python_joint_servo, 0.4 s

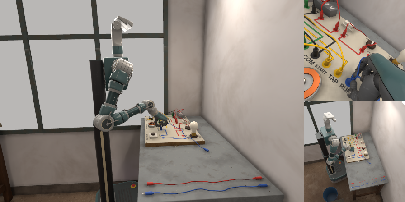R joints -28 12 -16 133 -6 -67 27, 326 -90 847, 1 14 -99, 100 -7 0, 1, tips 18 35 106, 18 58 107, 7 44 69, -10 42 59, -21 39 55. Torso joints 788. Base. Camera -75 -1246 1323, 27 94 -22, 96 -28 -2
arm.servo_j([-0.484, 0.210, -0.272, 2.326, -0.102, -1.164, 0.479])
arm.gripper.move(0.001)
arm.move_thumb(0.018, 0.035, 0.106)
arm.move_index(0.018, 0.058, 0.107)
arm.move_middle(0.007, 0.044, 0.069)
arm.move_ring(-0.010, 0.042, 0.059)
arm.move_little(-0.021, 0.039, 0.055)
torso.move(0.788)
base.move(0.000, 0.000, 0.000)

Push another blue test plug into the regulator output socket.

arm.servo_j([-0.463, 0.255, -0.222, 2.397, -0.028, -1.237, 0.459])
arm.gripper.move(0.010)
arm.move_thumb(0.018, 0.029, 0.106)
arm.move_index(0.018, 0.065, 0.107)
arm.move_middle(0.007, 0.043, 0.074)
arm.move_ring(-0.010, 0.041, 0.063)
arm.move_little(-0.021, 0.039, 0.059)
